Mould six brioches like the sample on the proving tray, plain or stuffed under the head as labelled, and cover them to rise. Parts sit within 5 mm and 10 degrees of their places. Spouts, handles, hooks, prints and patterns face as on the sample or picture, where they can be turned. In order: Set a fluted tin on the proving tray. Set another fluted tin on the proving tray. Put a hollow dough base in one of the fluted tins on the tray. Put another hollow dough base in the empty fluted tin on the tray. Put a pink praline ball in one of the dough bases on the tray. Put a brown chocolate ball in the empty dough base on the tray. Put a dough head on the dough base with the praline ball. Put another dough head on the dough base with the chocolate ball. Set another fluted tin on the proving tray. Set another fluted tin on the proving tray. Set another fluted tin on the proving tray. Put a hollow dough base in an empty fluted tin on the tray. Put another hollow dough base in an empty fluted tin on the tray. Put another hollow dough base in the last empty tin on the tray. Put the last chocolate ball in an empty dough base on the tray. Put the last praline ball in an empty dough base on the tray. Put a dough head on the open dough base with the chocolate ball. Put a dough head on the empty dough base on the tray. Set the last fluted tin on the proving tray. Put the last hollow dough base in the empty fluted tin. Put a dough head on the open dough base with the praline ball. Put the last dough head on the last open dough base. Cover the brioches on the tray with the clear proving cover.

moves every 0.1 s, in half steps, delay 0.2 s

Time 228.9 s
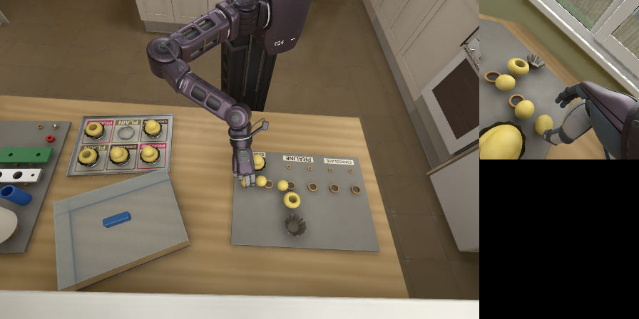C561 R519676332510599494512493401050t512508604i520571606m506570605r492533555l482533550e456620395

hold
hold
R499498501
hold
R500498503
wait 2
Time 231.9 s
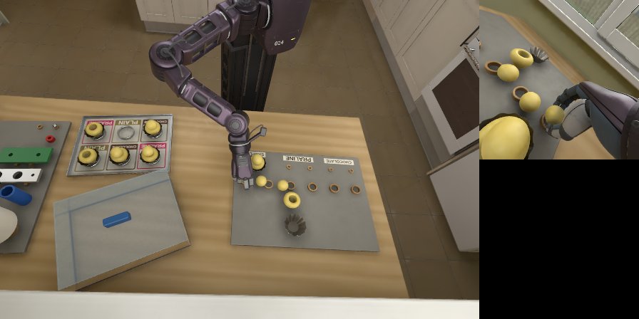C561 R518681332510599494512493401030t513517604i520560606m506559605r492533552l482533547e456621395

R433426512500528500500
R405456517500532500500t501506499i500497500m500496500r500501499
R392480518499536501500t501507498m500496499
R387494521500536503500i500496499
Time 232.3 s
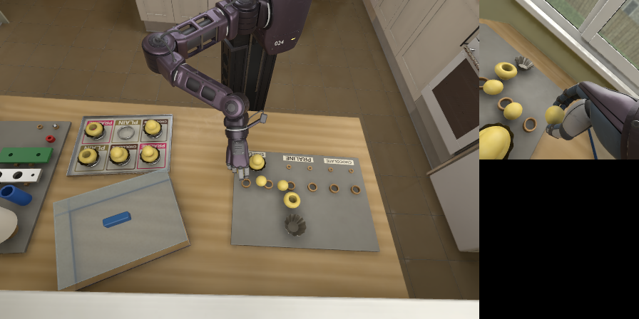C561 R509665334509599493498493400029t512517605i520559606m506559605r492534551l482534546e450618403

R385500520501536501500r500500499l501500499
R387500518500534500500t500507499
R387498518499534501500e470502560
R387498518499534501500e475504555
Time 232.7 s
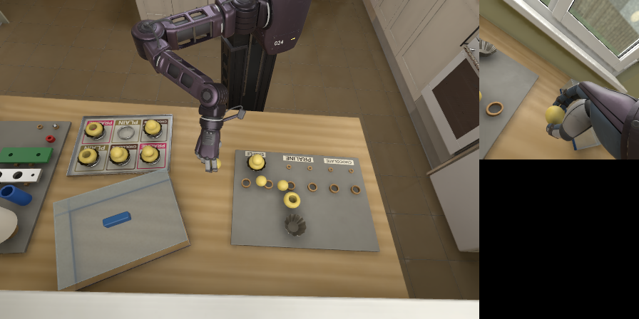C561 R486664337507599491474493404028t512518604i520558605m506558605r492535550l482534546e442617415

R387500518501536501500
R388500517500536500500
R389498518499536501500
R387498518499536501500
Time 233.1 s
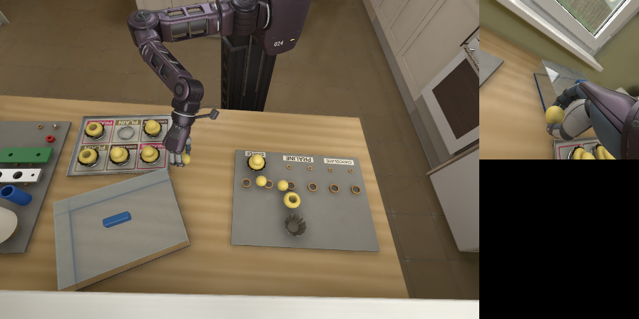C561 R464664341504599490452493412027t512519604i520558605m506558605r492535550l482534545e438617426

R387500518500534503500
R387500518501534501500
R388498517501534501500
R389498518499536501500t502506499
